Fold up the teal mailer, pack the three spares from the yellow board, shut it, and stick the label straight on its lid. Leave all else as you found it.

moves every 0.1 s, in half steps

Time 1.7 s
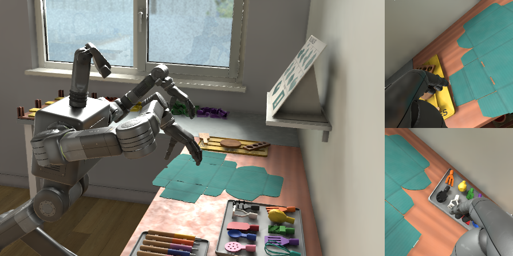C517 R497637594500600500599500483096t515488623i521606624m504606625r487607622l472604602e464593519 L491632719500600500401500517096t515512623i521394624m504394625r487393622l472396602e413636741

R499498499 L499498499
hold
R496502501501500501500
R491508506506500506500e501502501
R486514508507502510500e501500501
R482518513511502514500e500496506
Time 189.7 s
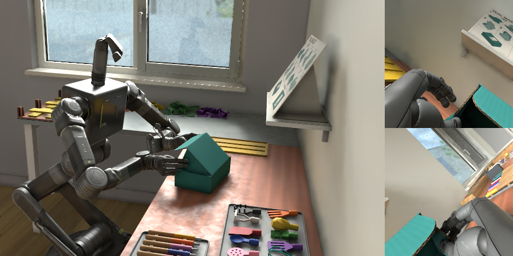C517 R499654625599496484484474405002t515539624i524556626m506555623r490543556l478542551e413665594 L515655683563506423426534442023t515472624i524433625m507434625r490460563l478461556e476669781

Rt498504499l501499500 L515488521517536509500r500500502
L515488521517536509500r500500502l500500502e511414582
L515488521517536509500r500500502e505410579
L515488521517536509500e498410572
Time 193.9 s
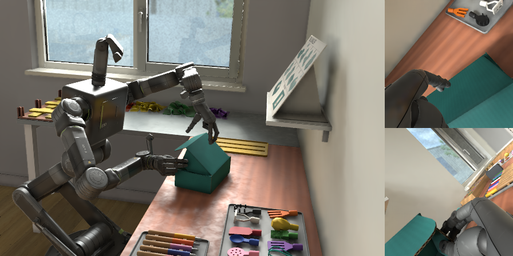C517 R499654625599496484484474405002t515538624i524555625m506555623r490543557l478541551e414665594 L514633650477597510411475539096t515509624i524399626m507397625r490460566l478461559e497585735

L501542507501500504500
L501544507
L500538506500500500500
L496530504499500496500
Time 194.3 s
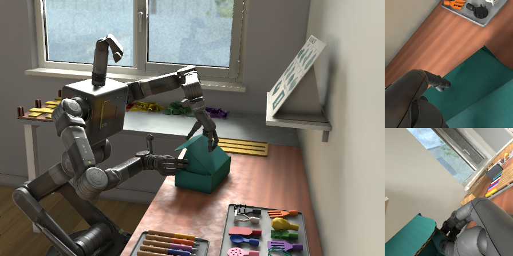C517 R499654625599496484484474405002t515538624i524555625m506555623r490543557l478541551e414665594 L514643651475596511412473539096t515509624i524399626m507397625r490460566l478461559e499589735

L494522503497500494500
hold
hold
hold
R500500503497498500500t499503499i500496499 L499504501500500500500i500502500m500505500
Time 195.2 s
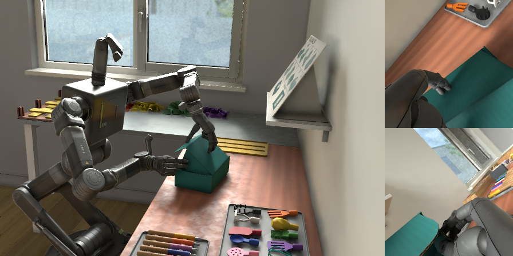C517 R499655626599498488488470405005t515536625i524557626m506556623r490543557l478541551e411666593 L514645651481598508410480539091t516512623i524406626m507405625r490460566l478461559e499589737

R497498503493494501500t499497500i500503500m500504500e482512498 L496504501499500496500t500490502i500500501m500502500
R479500510t500492500i500510499m500509501r500498502l500499502e473524507 L496504501499500496500t499488503i500499500m500501500r500500498l501500499
R460500517499498501500r500497504l500499503e463528508 L496504501497500494500t499486502i500501500m500503500l501500498
R453498512499490504500r500497505e448520495 L496504501497500494500r500500497
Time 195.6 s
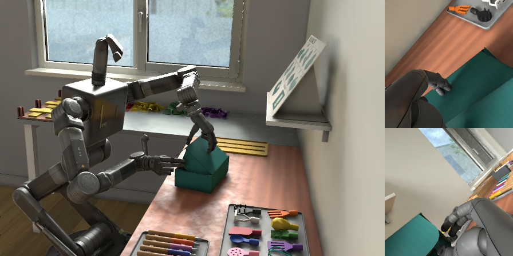C517 R494655628600499490491468406021t515529625i523565625m506565624r490540559l478540554e406670594 L514646651485599506409484539082t515504625i524407626m506407625r490460564l479461558e499589737

R458496503497482508500i500502500m500502501r500499506l501499505 L496506501497502494500t500492501l500500498
R472494489496472513500m500501501r500501504 L497506500499502496500t500493501m500504500
R486490480496468516500t500499500r500501503l501499504 L497506500499500496500i500503501m500505501
R494488475494464517500r500500502l500500502 L499506501499500496500m500504500
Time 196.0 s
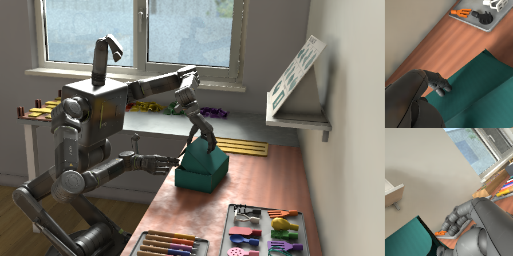C517 R490654626599508509511466407023t515528624i523566625m506566625r490540565l479539558e394666586 L514646651489599505409488539078t515501625i524408626m506409625r490460563l479461557e499589738

R494486475496464518500l500500502 L497506503497500494500
R494486475494464520500r500500501 L497506503
R494488475494464520500 L497506503497500494500
R494488475494464517500 L497506503497500494500
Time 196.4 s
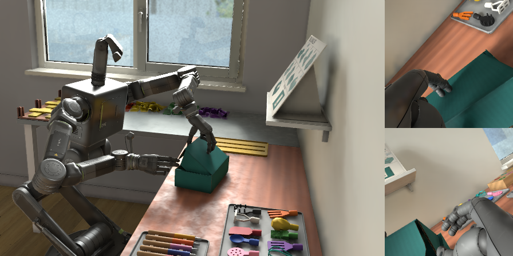C517 R489653621592521532538466414024t515527624i523566625m506566625r490540566l479539560e382650574 L514647651494600503408493539076t515501625i524409626m506410625r490460563l479461557e499589739

R496488476496464518500e444414466 L497506503497500494500
R497488477496464518500 L499506501497500494500
R499488476494464520500 L499508501496502493500
R499490476494464520500 L500514503492500483500t501495500
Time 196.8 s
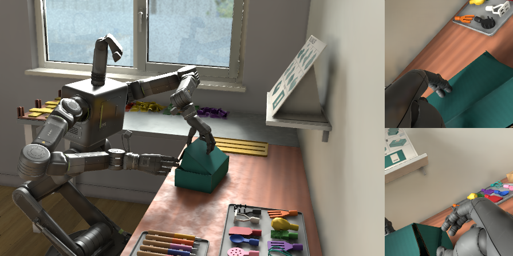C517 R488652618581532550558469425024t515527624i523566625m506566625r490540566l479539560e372635569 L514648651497600501408497540075t514500625i523410626m506411625r490460563l479461557e500589739

R497488477494466517500 L500520503489500472500
R496490487497476511500 L499520504489500472500m500501500
L496516504490500479500t500495500i500502499m500502500e500502497
L494518506490500479500e500504494
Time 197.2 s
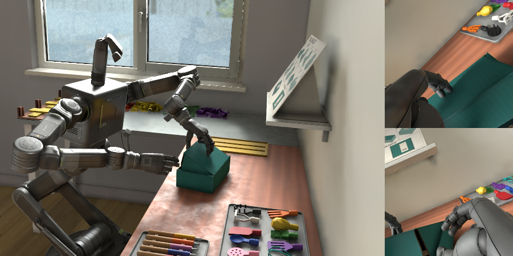C517 R487651615569539561572473437024t515527624i523566625m506566625r490540566l479539560e367628568 L514652651513599494409514539073t515499625i524410626m506412625r490460563l479461557e500590740

L491526506489500474500t500495500i500503499m500503500e503510494
L490530507489500472500t500494500i500503500m500504500e503518486
L490528507487500473500t500493500i500503500m500504500e503522483
L491520506492500483500t500493500i500503500m500505500
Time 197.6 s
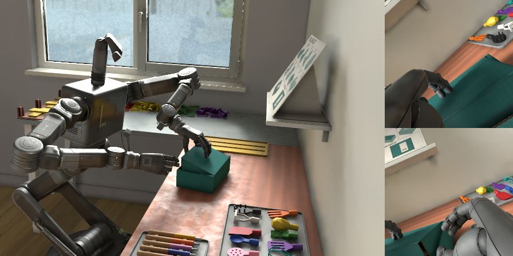C517 R487651615569539561572473436024t515527624i523566625m506566625r490540566l479539560e367628568 L513657651532594486414535537068t515496625i524413625m506413625r490460563l479461557e500592738

L496510504496500493500t500493500i500504500m500506500
Li500504500
Lm500507499
Lr500499499
L499502504504500507500t500498500i500502500m500503500
